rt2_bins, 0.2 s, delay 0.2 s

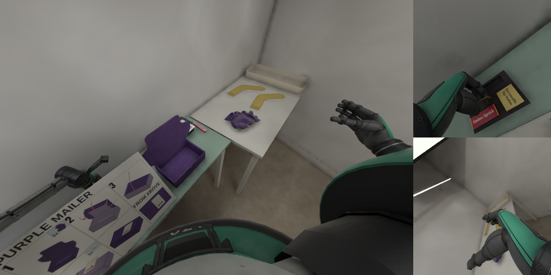R 313 -519 425, 86 51 1, 51 -86 -2, 96, tips 15 -12 123, 21 106 124, 4 106 125, -13 107 122, -28 104 102. L 428 392 47, -23 -18 -95, -76 -58 30, 0, tips 15 -38 124, 23 -52 125, 5 -52 125, -10 -40 61, -21 -40 55. Base. Camera 76 -18 706, 63 -16 -76, -24 -97 0

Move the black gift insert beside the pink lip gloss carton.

0 128 128 128 128 128 128 0 128 128 128 128 128 128 128 128 128 128 128 128 128 128 128 128 128 151 135 116 128 255 128 128 128 128 128 128 128 128 128 128 127 126 127 128 126 128 128 128
